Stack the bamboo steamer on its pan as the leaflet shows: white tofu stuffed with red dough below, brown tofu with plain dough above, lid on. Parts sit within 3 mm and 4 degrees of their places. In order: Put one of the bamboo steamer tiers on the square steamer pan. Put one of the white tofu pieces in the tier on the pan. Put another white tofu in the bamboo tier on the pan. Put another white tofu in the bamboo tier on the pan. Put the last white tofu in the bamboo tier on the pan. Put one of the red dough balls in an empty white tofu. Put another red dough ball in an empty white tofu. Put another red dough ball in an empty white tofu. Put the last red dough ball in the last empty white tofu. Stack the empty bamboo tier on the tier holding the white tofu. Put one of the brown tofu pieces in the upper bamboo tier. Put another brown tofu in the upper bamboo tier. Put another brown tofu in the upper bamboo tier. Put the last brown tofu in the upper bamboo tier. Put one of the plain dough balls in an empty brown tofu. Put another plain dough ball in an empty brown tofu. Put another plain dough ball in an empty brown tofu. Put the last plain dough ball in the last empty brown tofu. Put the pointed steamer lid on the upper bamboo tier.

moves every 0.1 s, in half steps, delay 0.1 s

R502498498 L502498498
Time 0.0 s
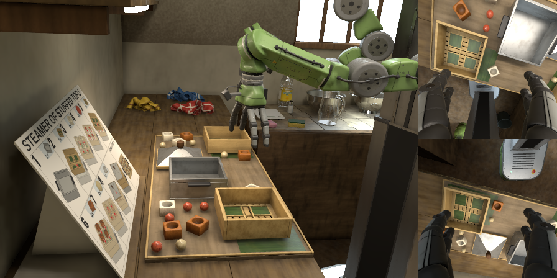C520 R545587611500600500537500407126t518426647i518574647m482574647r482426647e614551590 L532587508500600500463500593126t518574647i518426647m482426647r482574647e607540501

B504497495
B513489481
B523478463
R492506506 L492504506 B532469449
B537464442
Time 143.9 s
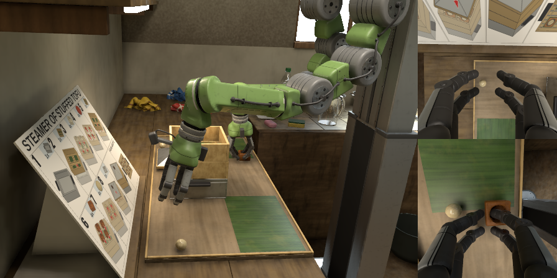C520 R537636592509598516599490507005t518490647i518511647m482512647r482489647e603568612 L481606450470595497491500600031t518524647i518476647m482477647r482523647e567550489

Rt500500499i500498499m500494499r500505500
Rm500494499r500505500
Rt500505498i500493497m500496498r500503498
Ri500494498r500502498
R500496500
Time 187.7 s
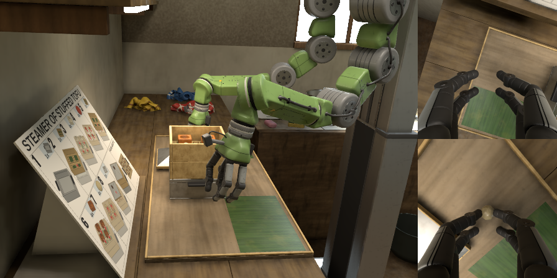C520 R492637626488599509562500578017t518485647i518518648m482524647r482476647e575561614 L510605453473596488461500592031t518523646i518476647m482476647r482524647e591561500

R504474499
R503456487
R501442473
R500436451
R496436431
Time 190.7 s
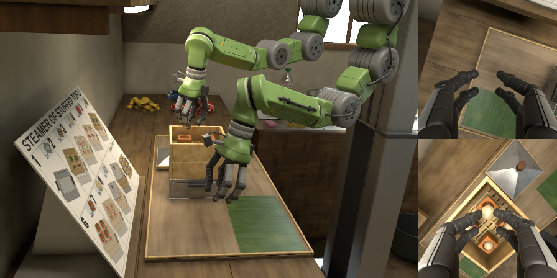C520 R488588538489599510563499578017t518485647i518518648m482524647r482476647e557536578 L510606452473596488461500592031t518523646i518476647m482476647r482524647e591562500

R502516506
R500534506499500502500
R502540506
R503538503
R503530503
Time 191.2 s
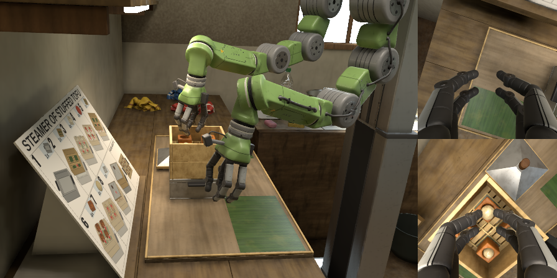C520 R488597539488599509563500578017t518485647i518518648m482524647r482476647e557541579 L510606452473596488461500592031t518523646i518476647m482476647r482524647e591562500

R502518501
hold
R502500501
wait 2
Rt501500500i500497499
Rt501500500i500499500
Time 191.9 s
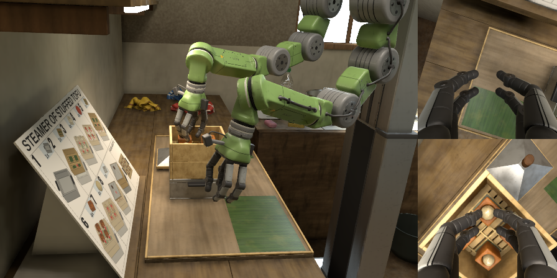C520 R488599539488599509563500578017t518485647i518518648m482524647r482476647e558542579 L510606452473596488461500592031t518523646i518476647m482476647r482524647e591562500

Rt500500499i500501500r500499500
Rt499500500m500502500r500498500
Rt499499500i500501500m500503500r500497500
Rt500498500i500502499m500504500r500497500
Rt500494499i500505499m500505500r500496500
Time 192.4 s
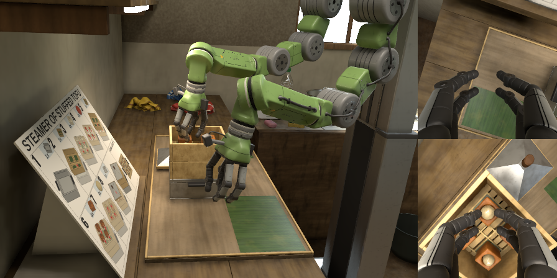C520 R488599539488599509563500578022t518482647i518521649m482527647r482473647e558542579 L510606452473596488461500592031t518523646i518476647m482476647r482524647e591562500

Rt500494500i500505499m500502500r500498500
Rt500495500i500503499m500499500r500501500
Rm500497500r500503500
Ri500499499m500496500r500505500
Rm500495500
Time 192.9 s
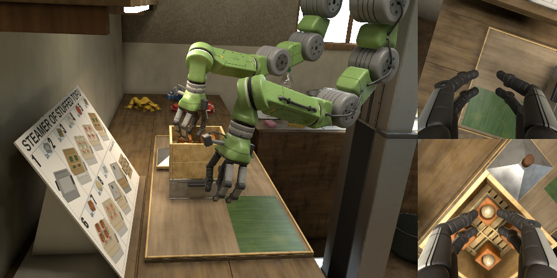C520 R488599539488599509563500578032t518476647i518524647m482527647r482474647e558542579 L510606452473596488461500592031t518523646i518476647m482476647r482524647e591562500

hold
Rm500498500
hold
hold
R502482506t501498500i500502500m500502500r500498500
R499464513500498500500
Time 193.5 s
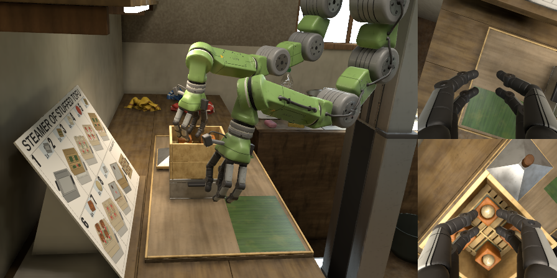C520 R488597539488599509563500578032t518476647i518524647m482524647r482476647e558541579 L510606452473596488461500592031t518523646i518476647m482476647r482524647e591562500

R494456533501490502500i500502500m500502500
R488458557503482503500
R480472582505476505500
R474490598506470507500
R474506598504470507500
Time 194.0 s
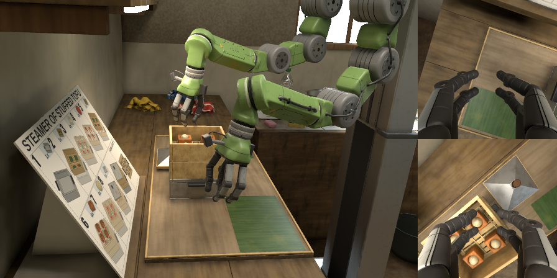C520 R483589556482598509547500588036t519474647i518526647m482526647r482474647e560542588 L510605452473596488461500592031t518523646i518476647m482476647r482524647e591562500

R478522590504472507500
R480546582504474507500
R482564575504476507500
R482572573504478507500
R483570569502480508500
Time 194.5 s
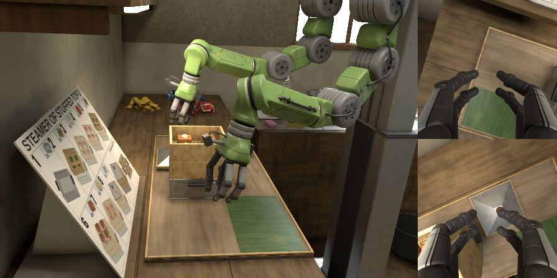C520 R476602578475596507524500597036t519474647i518526647m482526647r482474647e565550599 L510605452473596488461500592031t518523646i518476647m482476647r482524647e591562500

R489558552502484506500
R494544534501490504500
R498524515
R501506504
hold
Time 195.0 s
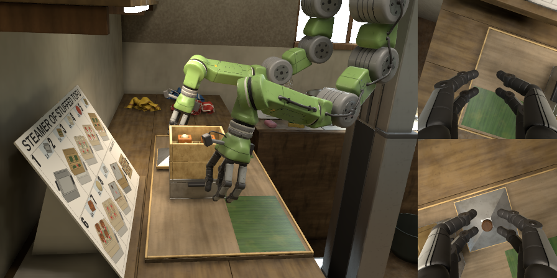C520 R474612586472596505516500599036t519474647i518526647m482526647r482474647e567554602 L510605453473596488461500592031t518523646i518476647m482476647r482524647e591562500

hold
hold
hold
R502524501499498502500
R502548501
R502550501
